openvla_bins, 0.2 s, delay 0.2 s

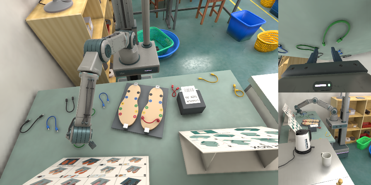R -323 186 716, -45 12 89, -62 68 -40, 44. Camera 1516, -8 -57 -82

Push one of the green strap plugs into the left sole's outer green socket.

128 128 128 128 128 128 103
